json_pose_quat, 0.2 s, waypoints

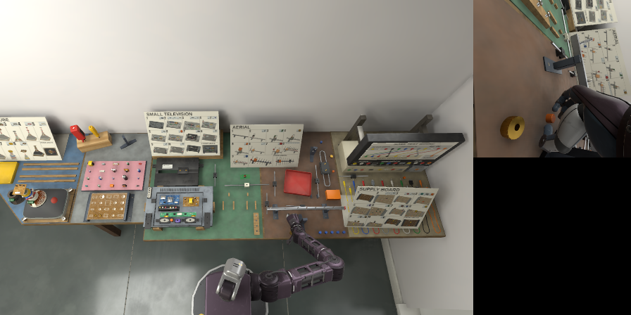R 432 -378 764, 23 -41 -88, 87 50 0, 15, tips 14 20 91, 14 59 92, 5 37 62, -8 34 55, -18 33 50. Base. Camera 17 -20 2472, 43 -2 -90, -2 -100 1
{"arm": {"position": [0.432, -0.378, 0.764], "rotation": [0.209, 0.487, 0.839, -0.121], "gripper": 0.015, "thumb": [0.014, 0.020, 0.091], "index": [0.014, 0.059, 0.092], "middle": [0.005, 0.037, 0.062], "ring": [-0.008, 0.034, 0.055], "little": [-0.018, 0.033, 0.050]}, "base": [0.000, 0.000, 0.000]}

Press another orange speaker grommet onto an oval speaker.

{"arm": {"gripper": 0.008, "thumb": [0.015, 0.025, 0.091], "index": [0.015, 0.054, 0.092], "little": [-0.017, 0.033, 0.050]}}
